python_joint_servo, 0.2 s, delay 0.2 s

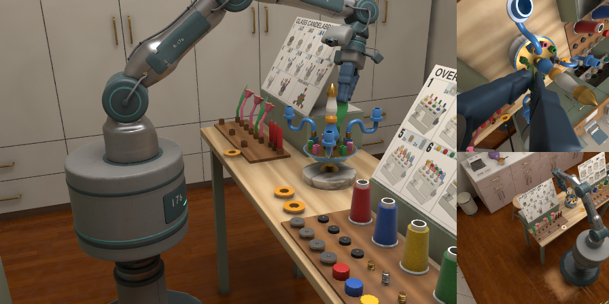R joints -29 44 64 -19 91 -134, 598 220 977, -12 -44 -89, -22 -86 46, 5. Torso joints 90. Base. Camera 738 -1107 1330, -32 88 -36, 94 33 -5
arm.servo_j([-0.505, 0.768, 1.123, -0.335, 1.590, -2.333])
arm.gripper.move(0.005)
torso.move(0.090)
base.move(0.000, 0.000, 0.000)

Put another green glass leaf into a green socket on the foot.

arm.servo_j([-0.505, 0.769, 1.121, -0.336, 1.592, -2.333])
arm.gripper.move(0.018)
